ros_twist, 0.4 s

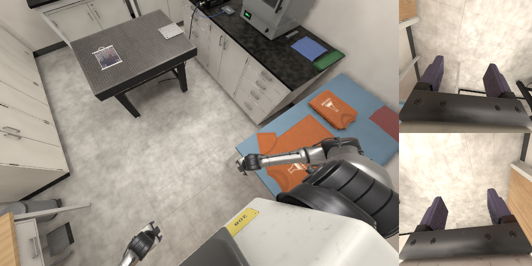R 135 -312 220, 0 0 -100, -100 9 0, 71. L 153 300 223, 0 0 -100, 100 5 0, 71. Base. Head -35 69. Camera 206 -32 1078, 30 -21 -93, -58 -82 0

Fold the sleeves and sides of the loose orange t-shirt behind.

right_twist: {linear: {x: -0.025, y: 0.002, z: 0.000}, angular: {x: 0.00, y: 0.00, z: 0.14}}
right_gripper: {position: 0.071}
left_twist: {linear: {x: -0.033, y: 0.011, z: -0.010}, angular: {x: 0.00, y: 0.00, z: -0.13}}
left_gripper: {position: 0.071}
cmd_vel: {linear: {x: 0.000, y: 0.000}, angular: {z: 0.000}}
head: {pan: 0.00, tilt: 0.00}
